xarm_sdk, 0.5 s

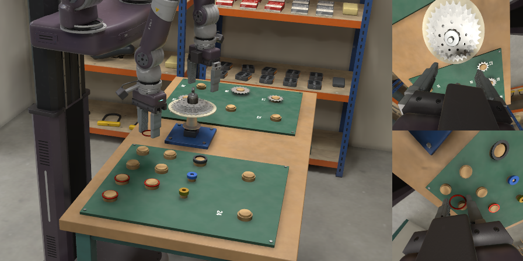R 279 -221 91, 1 -1 -100, 91 -42 1, 41. L 351 50 155, 1 -1 -100, -90 44 -1, 91. Base. Camera 863 -1600 793, -28 86 -42, 95 32 4
right.set_servo_cartesian([279.4, -221.1, 90.8, 179.3, 0.2, 64.9])
right.set_gripper_position(370)
left.set_servo_cartesian([350.7, 49.9, 155.1, -179.4, -0.2, -115.9])
left.set_gripper_position(823)
base.move(0.0, 0.0, 0.0)

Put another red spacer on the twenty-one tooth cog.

right.set_servo_cartesian([309.8, -123.0, 153.0, 179.7, -0.3, 64.9])
right.set_gripper_position(271)
left.set_servo_cartesian([362.0, 165.7, 119.7, -179.6, 0.2, -107.6])
base.move(0.0, -0.2, 0.0)
